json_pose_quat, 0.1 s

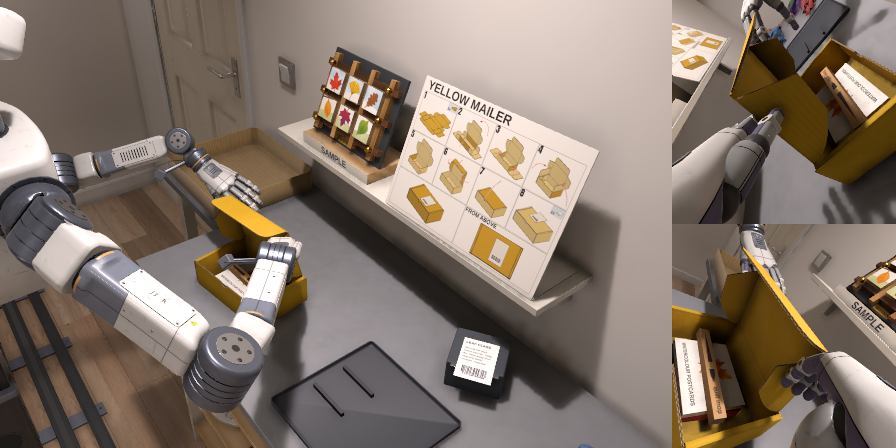R 508 -160 982, 18 23 -96, 58 76 29, 79, tips 15 0 124, 21 94 125, 4 94 126, -12 94 122, -28 95 107. L 571 167 954, 31 -12 -94, -16 97 -18, 29, tips 55 -104 74, 27 -144 97, 4 -153 102, -18 -145 97, -40 -123 85. Base. Camera -53 -1118 1899, 49 65 -58, 79 -61 -1
{"right": {"position": [0.508, -0.160, 0.982], "rotation": [0.048, 0.316, 0.937, 0.138], "gripper": 0.079, "thumb": [0.015, 0.000, 0.124], "index": [0.021, 0.094, 0.125], "middle": [0.004, 0.094, 0.126], "ring": [-0.012, 0.094, 0.122], "little": [-0.028, 0.095, 0.107]}, "left": {"position": [0.571, 0.167, 0.954], "rotation": [0.148, -0.092, 0.982, -0.077], "gripper": 0.029, "thumb": [0.055, -0.104, 0.074], "index": [0.027, -0.144, 0.097], "middle": [0.004, -0.153, 0.102], "ring": [-0.018, -0.145, 0.097], "little": [-0.040, -0.123, 0.085]}, "base": [0.000, 0.000, 0.000]}

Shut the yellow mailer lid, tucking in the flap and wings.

{"right": {"position": [0.502, -0.161, 0.978], "rotation": [0.049, 0.317, 0.937, 0.138], "index": [0.022, 0.094, 0.125], "ring": [-0.012, 0.095, 0.122]}, "left": {"position": [0.566, 0.166, 0.952], "rotation": [0.160, -0.091, 0.980, -0.076], "thumb": [0.056, -0.104, 0.074], "index": [0.027, -0.143, 0.096], "little": [-0.041, -0.123, 0.084]}}
